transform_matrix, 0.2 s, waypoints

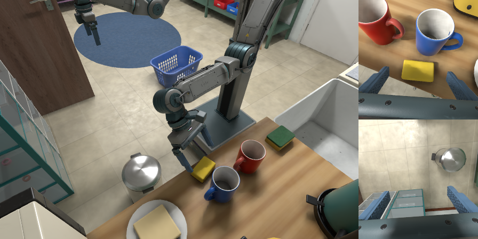R 725 -240 1084, 0 0 -100, 0 100 0, 110. L 678 510 980, -18 56 -81, 96 30 0, 110. Camera 939 760 1548, -39 -54 -74, -81 58 0
right matrix: -1.000 0.000 -0.001 0.725 0.000 1.000 0.000 -0.240 0.001 0.000 -1.000 1.084; gripper: 0.110
left matrix: -0.238 0.955 -0.177 0.678 0.772 0.296 0.562 0.510 0.590 -0.003 -0.808 0.980; gripper: 0.110

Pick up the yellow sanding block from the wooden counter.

right matrix: -1.000 0.000 0.000 0.725 0.000 1.000 0.000 -0.240 0.000 0.000 -1.000 1.084
left matrix: -0.217 0.963 -0.163 0.674 0.778 0.271 0.566 0.520 0.589 -0.004 -0.808 0.950
